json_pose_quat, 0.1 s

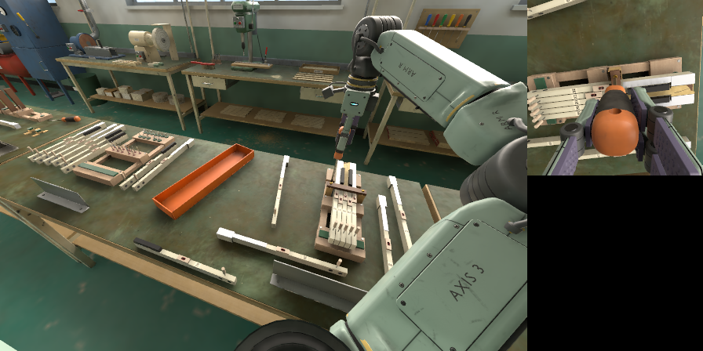R 775 -21 247, 0 0 -100, 99 -12 0, 31. Base. Camera 235 29 539, 71 26 -66, 34 -94 0
{"arm": {"position": [0.775, -0.021, 0.247], "rotation": [0.001, -0.748, -0.663, 0.000], "gripper": 0.031}, "base": [0.000, 0.000, 0.000]}

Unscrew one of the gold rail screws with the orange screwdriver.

{"arm": {"position": [0.777, -0.021, 0.247], "rotation": [0.001, -0.887, -0.461, 0.000], "gripper": 0.021}}
